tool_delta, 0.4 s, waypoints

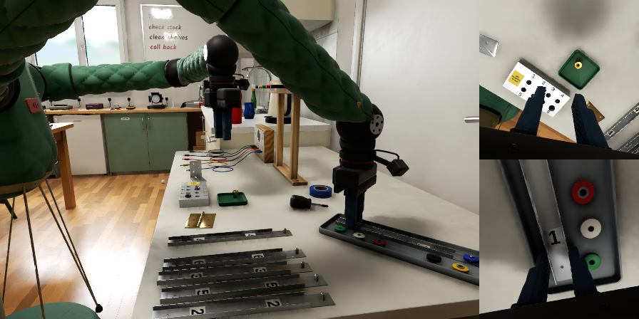R 242 276 593, 2 100 -2, -66 0 -75, 24. L -46 120 801, 0 100 0, 54 0 -84, 34. Camera 294, 0 23 97, 100 1 0

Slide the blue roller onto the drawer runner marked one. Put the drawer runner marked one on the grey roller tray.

R500500498500500500515 L500501501
